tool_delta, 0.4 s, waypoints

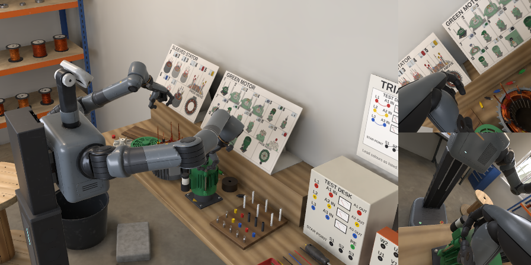R 27 1106 1705, -1 100 0, -99 -1 14, 0, tips 17 33 108, 25 55 109, 6 44 75, -13 40 67. L -174 1003 2076, 0 100 0, -79 0 -61, 28, tips 17 -16 108, 27 -78 109, 6 -44 75, -13 -40 66. Base. Camera 1292, 0 48 88, 100 0 0

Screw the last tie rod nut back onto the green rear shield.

R499498501501500544500t501506498i500497498m500500495r500500495 L500500500500500500501t500500500i500500500m500500500r500500500
